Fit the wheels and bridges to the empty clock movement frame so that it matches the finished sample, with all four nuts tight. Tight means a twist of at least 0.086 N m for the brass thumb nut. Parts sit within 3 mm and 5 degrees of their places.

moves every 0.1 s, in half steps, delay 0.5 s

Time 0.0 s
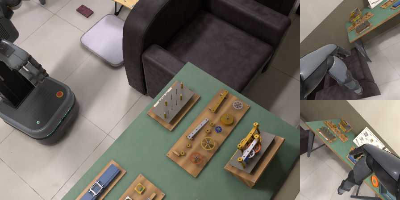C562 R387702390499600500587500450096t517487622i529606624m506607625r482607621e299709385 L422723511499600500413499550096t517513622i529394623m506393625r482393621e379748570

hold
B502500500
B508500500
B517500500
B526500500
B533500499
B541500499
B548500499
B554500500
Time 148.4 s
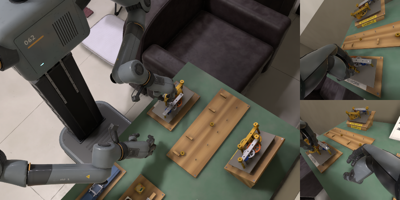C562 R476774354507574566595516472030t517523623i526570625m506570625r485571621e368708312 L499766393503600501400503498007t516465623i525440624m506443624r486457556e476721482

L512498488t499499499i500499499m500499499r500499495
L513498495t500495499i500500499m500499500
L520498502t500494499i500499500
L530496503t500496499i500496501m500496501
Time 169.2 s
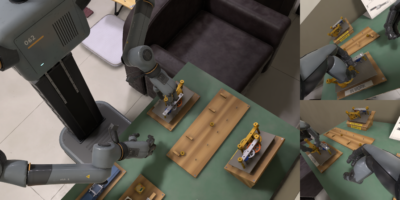C562 R476774354507574566595516472030t517523623i526570625m506570625r485571621e368708312 L499767393502600498416503554016t518471622i525438624m506438624r487459560e485703497

L498502501500534500500t504469485i499517493m500516491r500500497
L499500503500550500500t504466483i498519492m500518490
L501500502500554500500t504469485m500518491r500500497
L503498501500556500500t503468484i498520491m500520490r500500497
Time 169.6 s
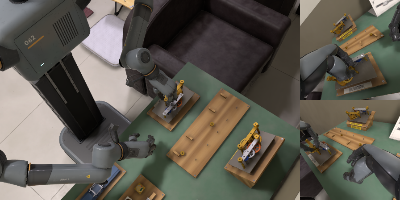C562 R476774354507574566595516472030t517523623i526570625m506570625r485571621e368708312 L499767393502600498413503549011t517469624i524442625m506441625r487460567e485706495

L503498501500558500500e534430506
L503500501500556500500t503467483m500519490r500500497
L501500502500556500500i498519492
L501500502499556503500
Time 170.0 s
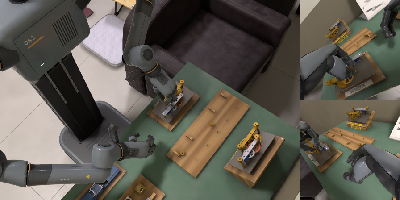C562 R476774354507574566595516472030t517523623i526570625m506570625r485571621e368708312 L499767393502600498425503566006t518464623i524443624m506441624r487460564e487699498

L502500499499556503500r500499498
L502498499500544500500
L502498499500522500500
Lr500499498
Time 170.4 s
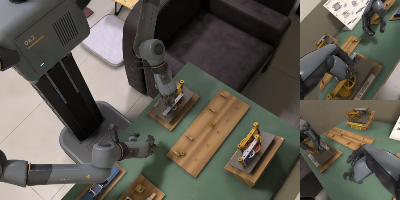C562 R476774354507574566595516472030t517523623i526570625m506570625r485571621e368708312 L499767394501600497458503591005t518465623i524444624m506442624r487460561e493686500

hold
L502500499
L502500499500490500500t501482493i499509496m500510495
L500500500500472500500t500499500i500501500m500501500r500501501
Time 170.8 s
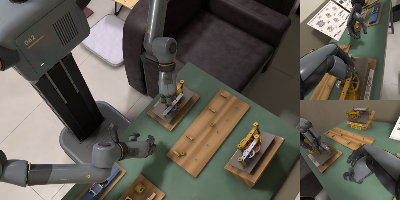C562 R476774354507574566595516472030t517523623i526570625m506570625r485571621e368708312 L499767394499600496495504600005t518465623i524444625m506442624r487459558e500674496

L499500498502452499500t500501500i500499500m500499500
L499498498502436499500t500501500i500498500m500498500r500500501
L500498500499426498500t500501499m500498499e460572514
L501500502499424498500t501501499i500498499m500498499
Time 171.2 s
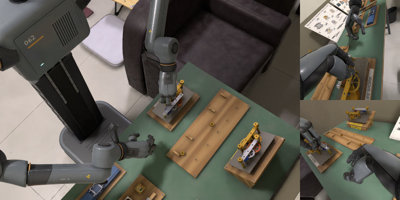C562 R476774354507574566595516472030t517523623i526570625m506570625r485571621e368708312 L499767394499600496498504600005t518465623i524444625m506443624r487458556e501673496

L500500500499424498500t500504500i501493500m500495500r500501503
R501500502 L500502500500426500500i501493499m500496500r500501505
L499502498502442499500t499497501i500499500m500504500r500501509
L499500498502470499500i500499500m500505500
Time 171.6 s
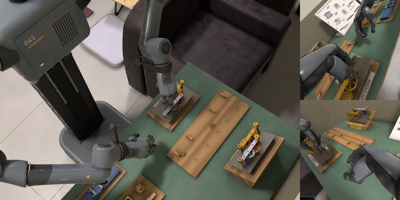C562 R476774354507574566595516472030t517523623i526570625m506570625r485571621e367708312 L499767394500600497466502594011t517468623i524442625m506440625r487459557e495683500

L499500498502490499500i500499500m500505500
R499500498 Lt500495500m500505500r500500501
L499500498500498500500t500492497i500504499m500504498
L499500498500498500500t502478492i499512497m500510495r500500497
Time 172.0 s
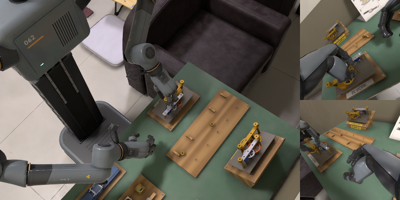C562 R476774354507574566595516472030t517523623i526570625m506570625r485571621e368708312 L499767394501600498421502561019t518471623i525436625m506436625r487459560e486700498

L500500500500510500500t504467484i499518495m500517491
L500500500500534500500t505465482i499515494m500519489r500500497e522458517
L503500501500550500500i499513495m500521489r500500497
L503500501500554500500i499513495r500500497
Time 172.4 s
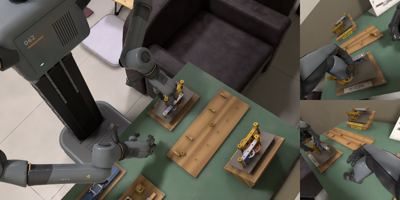C562 R476774354507574566595516472030t517523623i526570625m506570625r485571621e368708312 L499767394502600499413502550014t517468624i525434624m506440625r487459567e484706496

L503498501498556501500m500519490r500500497
L503498501498558501500r500500497
L502500499500558500500
L502500499500558500500t503467483i499514494r500499497
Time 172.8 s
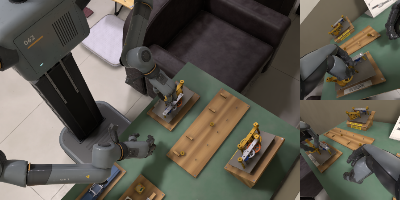C562 R476774354507574566595516472030t517523623i526570625m506570625r485571621e368708312 L499767393502600499419502558006t517464623i525442623m506440625r487459564e485703497

L502498499500558500500
L501500497498558501500
L501498497498544501500r500499499
L501498497
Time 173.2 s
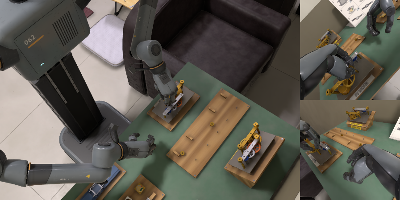C562 R476774354507574566595516472030t517523623i526570625m506570625r485571621e368708312 L499767394501600497448503586006t518463623i525441623m506442624r487459560e491689501

L501498497500506500500
hold
Lt501467483
L498500497500490500500t500483494i499507498m500509496
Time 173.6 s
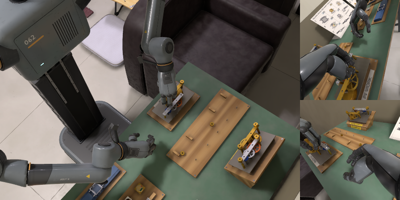C562 R476774354507575566595516472030t517523623i526570625m506570625r485571621e368708312 L499767394500600497488503599005t519463623i525441623m506442624r487459557e498677498

L498500497500472500500t501500500i500500501m500501500e484528512
L498498497500454500500t500501500i500499500m500499500
L498498497500438500500i500498500m500499500
L499498498500428500500t500500499i500497499m500498499
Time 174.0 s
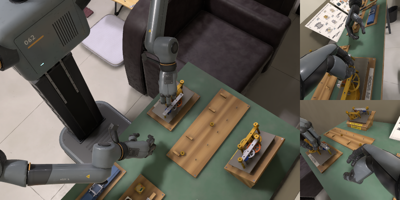C562 R476774354507574566595516472030t517523623i526570625m506570625r485571621e368708312 L499767394499600496497504600005t519463623i525441623m506442624r486458557e500674496

L500498500499424498500t501501499i500497500m500498499
R501500502 L500500500499424498500t501501499i500497500m500497499e459586489
L499500498499424498500t501501499i500499500m500498500
L499500498500440500500t498503501i500501501m500503501r500502510
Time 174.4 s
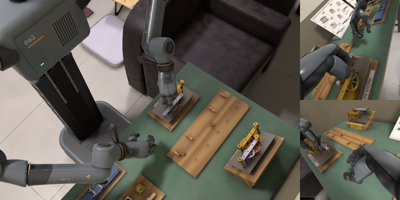C562 R476774354507574566595516472030t517523623i526570625m506570625r485571621e368708312 L499767394500600497478503598009t519466623i525440624m506441625r486458557e497679499

L499500498500468500500t497504501i500501501
L500500500502488499500i500502501m500504500
Li500504501m500506500
L498500501500498500500i500504500m500501499
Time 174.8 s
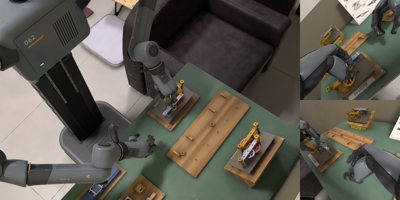C562 R476774354507574566595516472030t517523623i526570625m506570625r485571621e368708312 L499767394501600498431502572014t519468623i525437623m506438624r486458557e488696500

L497502499500498500500i499506500m500501499
L497502499500510500500t500499500i500502499m500503498
L498500501500534500500t501490498i500506498m500508498r500500499e522458517
R499498498 L499498503500550500500t502478493i499512495m500513495r500500497
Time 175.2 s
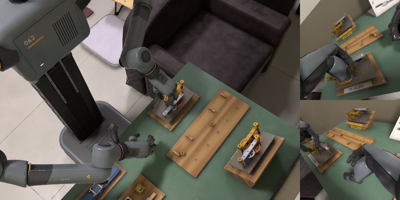C562 R476774354507574566595516472030t517523623i526570625m506570625r485571621e368708312 L499767394502600498413502550016t517471623i525437624m506440625r487460566e483706496

L498498501500556500500t504468486i499518492m500518491
L497498502500556500500t504468484i498520491m500518490r500500497
R498500501 L498498501498556501500t503468485m500518490r500500497
L498498501498558501500r500500497
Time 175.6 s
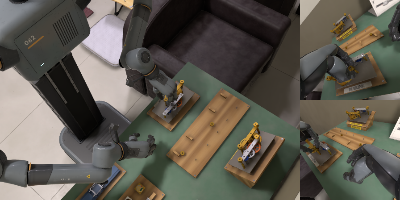C562 R476774354507574566595516472030t517523623i526570625m506570625r485571621e368708312 L499767393502600498414503551014t517472623i525441625m506441625r487460567e484706496

L498498501501558502500r500500497
L498498501501556502500t500469485r500500497
L497498502498556501500
L496498500498544501500t499469485i498521491m500514492r500499498
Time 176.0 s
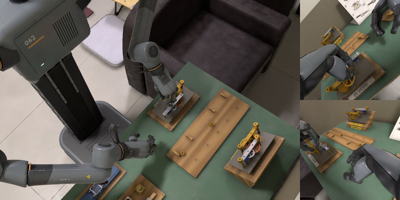C562 R476774354507574566595516472030t517523623i526570625m506570625r485571621e368708312 L499767394502600498440503580006t519465622i524442624m506444624r487460564e490693500

L496498500500522500500
hold
Lt497470485i498522490r500499499
hold
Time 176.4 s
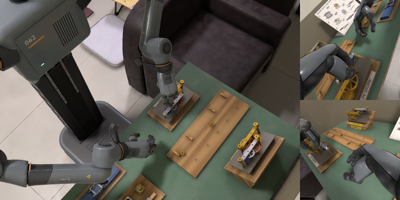C562 R476774354507574566595516472030t517523623i526570625m506570625r485571621e368708312 L500767394500600497478503597005t521465622i525441625m506447624r487460560e496680499

L495498499501492502500t497484494i499512496m500507496
L495498499501480502500t501500500i500501500m500501500r500501501
L495496499500472500500t500501500i500499500m500499500e482528513
L493496500500468500500t500501500i500499500m500498500
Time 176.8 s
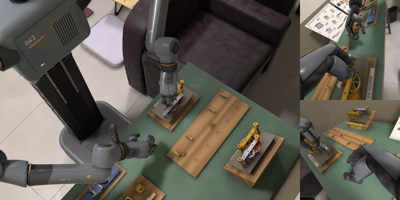C562 R476774354507574566595516472030t517523623i526570625m506570625r485571621e368708312 L500767394499600496498504600004t522464622i525441625m506448623r487459558e500674496

L493494500500474500500t500501499i500498499m500498499
L495488499500486500500t500502499i500498499m500498499
L496482498t498506500i501495499m500490499r500500503
L496480498t496506502m500489500r500501505
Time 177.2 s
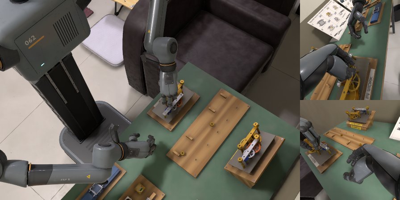C562 R476774354507574566595516472030t517523623i526570625m506570625r485571621e368708312 L500767394499600497488503599007t522466623i525439626m506447624r487458558e499676497

L500486500t496504501i500497500r500501506
L500494500t497501501m500497501r500500505
Li500501500m500501500
Lr500500502
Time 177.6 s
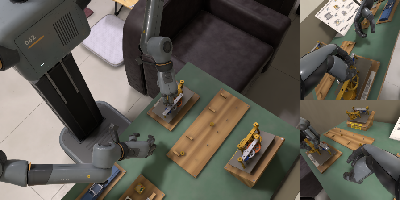C562 R476774354507574566595516472030t517523623i526570625m506570625r485571621e368708312 L499766394499600497474503597012t522468622i525437625m506442624r487459558e496680500

L501500502m500501500
L502492499500498500500
L505480497499496498500
L518478492499486498500
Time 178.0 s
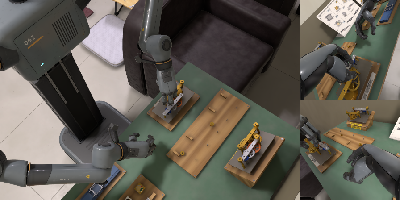C562 R476774354507574566595516472030t517523623i526570625m506570625r485571621e368708312 L499763394500600497474503597024t518473623i525433624m506433624r487460565e496678500

L537486483500472500500
L557494471500458500500e507538477
L575498461500446500500e510554466
L582502459500438500500e510568453
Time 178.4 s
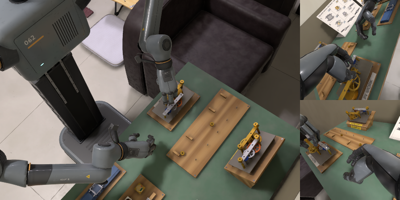C562 R476774354507574566595516472030t517523623i526570625m506570625r485571621e368708312 L499762394500600497473503596022t517473623i525434624m506434624r487460566e496678500

L582506459500436500500e508574442
L579518461501436497500e505576432
L576532463501434497500
L570544466501436497500
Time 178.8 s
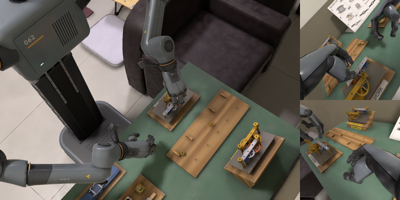C562 R476773354507574566595516472030t517523623i526570625m506570625r485571621e368708312 L509760389501600497451503587022t517473623i525434624m506434624r487460566e497681498

L568554465500436500500
L561554469501440497500
L551548473501450497500
L539536480501462497500e496520433
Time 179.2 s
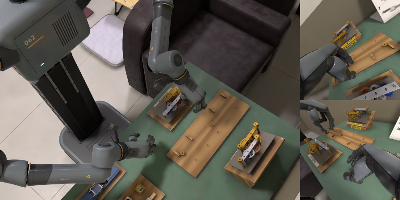C562 R476774354507574566595516472030t517523623i526570625m506570625r485571621e368708312 L527763381502600498416502555022t517473623i525434624m506434624r487460566e499696486

L525522488499474498500
L513512495499486498500
hold
L501500502
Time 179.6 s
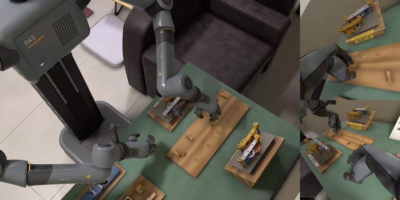C562 R476774354507574566595516472030t517523623i526570625m506570625r485571621e368708312 L541774374502600500401502513022t517473623i525434624m506434624r487460566e497710467

L500500500
hold
L499504498
L500510500
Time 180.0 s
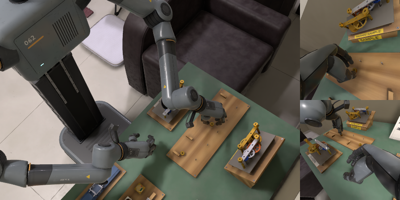C562 R476774354507574566595516472030t517523623i526570625m506570625r485571621e368708312 L545779371503600500400503496022t517473623i525434624m506434624r487460566e496713456

L501518502
L501524502
L500522500
L500516500
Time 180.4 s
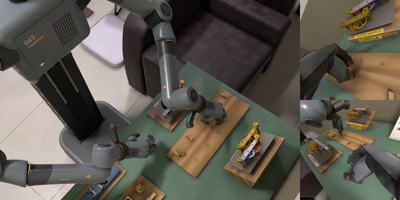C562 R476774354507574566595516472030t517523623i526570625m506570625r485571621e368708312 L545779371503600500400503496022t517473623i525434624m506434624r487460566e496713456

L500510500
L498506501
hold
Lt500499500i500502500m500502500
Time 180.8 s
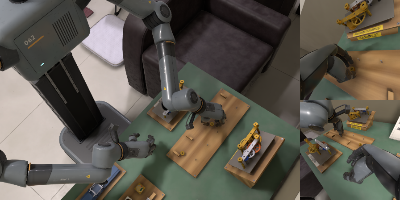C562 R476774354507574566595516472030t517523623i526570625m506570625r485571621e368708312 L546783372503600500400503496022t517473623i525434624m506434624r487460566e495714455

Lt500497500i500504500m500505500
hold
L501506502t500496500i500504500m500505500
Lt500496500i500504500
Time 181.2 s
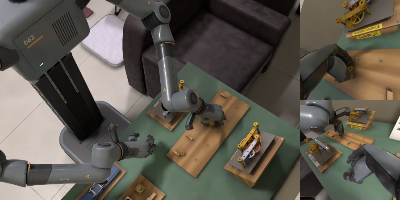C562 R476773354507574566595516472030t517523623i526570625m506570625r485571621e368708312 L545784372503600500400503496021t517472623i525434624m506434624r487460566e494715455

Lt501496500
Lt501496499i500501499
Lt502486496i500506498m500506497r500500498
Lt503477492i499510496m500511495r500500497
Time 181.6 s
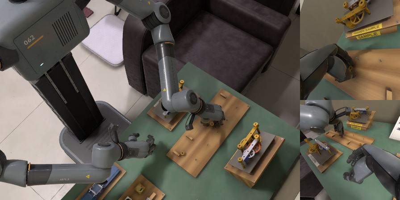C562 R476774354507574566595516472030t517523623i526570625m506570625r485571621e368708312 L545784371503600500400503496017t516471623i525438624m506438624r487460566e494715455

Lt503474490i499513496m500513494
Lt503475490r500500497
Lr500500497
Lt502479492i499510496m500511495
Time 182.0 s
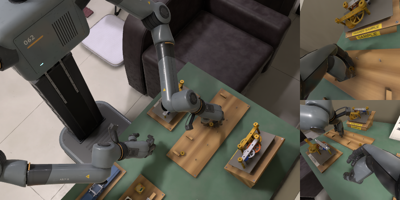C562 R476773354507574566595516472030t517523623i526570625m506570625r485571621e368708312 L545784371503600500400503496012t516469623i525441624m506441624r487460566e494715455

Lt501483494i499508497m500509496r500500497
Lt501486496i500506498m500508497
Lt501489497i500504498m500506498r500499497
L501500502t500491497m500505498
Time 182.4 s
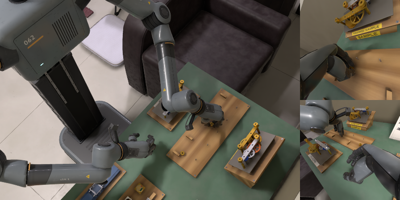C562 R476774354507574566595516472030t517523623i526570625m506570625r485571621e368708312 L545784371503600500400503496006t517465623i524443624m506442624r487460563e494715455

L501494502t500492498i500503499
L501490502t500493498i500504499r500499499
L500484500t500490497i500505498m500507497
L498476501m500506497r500499499
L500470500r500499499
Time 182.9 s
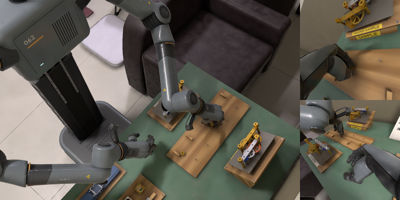C562 R476774354507574566595516472030t517523623i526570625m506570625r485571621e368708312 L545784371503600500400503496007t517466623i524442624m506442624r487460559e494715455

L500472500i500504499
L500478500t501488496i500505499m500507497
L500486500t501487496
L500496500501500502500
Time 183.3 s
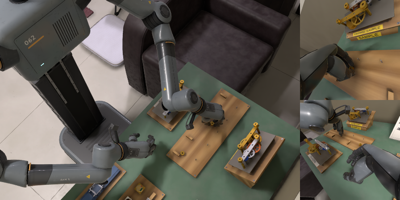C562 R476774354507574566595516472030t517523623i526570625m506570625r485571621e368708312 L546782372503600500400503496008t517467623i524442624m506442624r487458557e495715456

Lt501489497
L500500500
L498498501t501491497i500504498m500506497
L492490507
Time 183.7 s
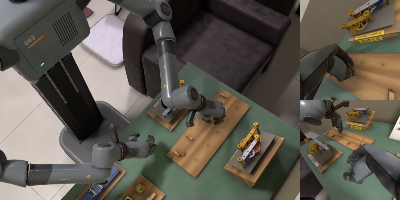C562 R476774354507574566595516472030t517523623i526570625m506570625r485571621e368708312 L546776372503600500400503496008t516466623i524442624m506442624r486457556e496713457

L484480516t500492498i500503499m500505498e504492523
L469462530t500490497i500504499m500506498e504490542
L455450542t501486496i500506498m500507497e500490556
L444448551t501487496e492490562
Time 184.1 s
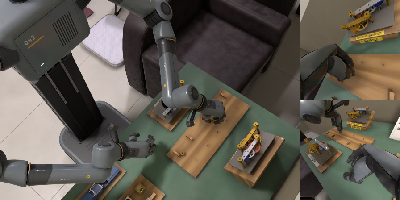C562 R476774354507574566595516472030t517523623i526570625m506570625r485571621e368708312 L546776372502600501400502496008t516466623i524443624m506442624r486457556e496713457

L438454557t501488496e489490564
L432470563t501489497i500505499e483490566
L431486564t501490497m500507497e478490566
L432496563
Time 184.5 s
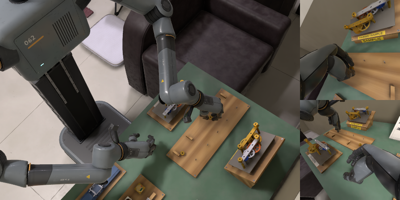C562 R476774354507574566595516472030t517523623i526570625m506570625r485571621e368708312 L542771375502600501400502496008t516467623i524442624m506442624r486457556e496712462

L438504557t500491497i500504498m500505497
L457512541t500492498m500505498
L479518519t500493498i500503499m500504498
L491514505t501491498i500503499m500505498
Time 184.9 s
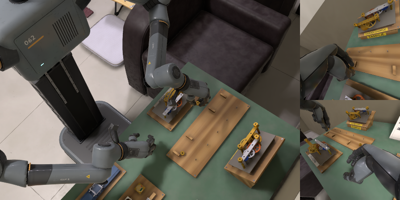C562 R476774354507574566595516472030t517523623i526570625m506570625r485571621e368708312 L529762387503600500400503496008t516466623i524443624m506442624r486457556e494710476

L498506501t501489497i500504499m500506498
L500502500t501490497m500506497
hold
Lt500493498i500503499m500505498
